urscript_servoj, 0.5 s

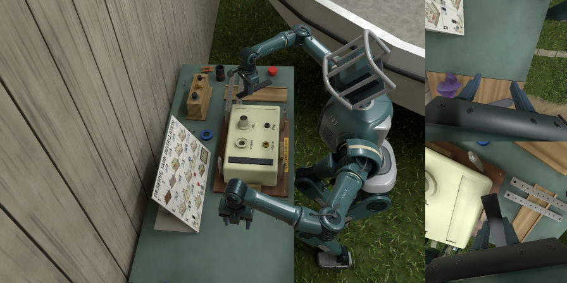R joints 98 56 -89 100 -85 96 7, 466 -284 194, 0 0 -100, 60 -80 0, 29. L joints 122 68 -105 80 -81 107 -84, 450 469 292, 0 0 -100, -99 10 0, 64. Torso joints 307. Base. Camera 354 1143 1593, 14 -61 -78, -99 -12 -8
servoj([1.7090, 0.9806, -1.5615, 1.7392, -1.4770, 1.6815, 0.1202]) # right
rq_move(189) # right
servoj([2.1311, 1.1839, -1.8254, 1.3993, -1.4143, 1.8704, -1.4607]) # left
rq_move(108) # left
set_torso([0.307])
set_base([0.000, 0.000, 0.0000])

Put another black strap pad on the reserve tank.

servoj([1.7261, 0.8700, -1.5945, 1.7654, -1.4570, 1.6419, 0.6291]) # right
rq_move(252) # right
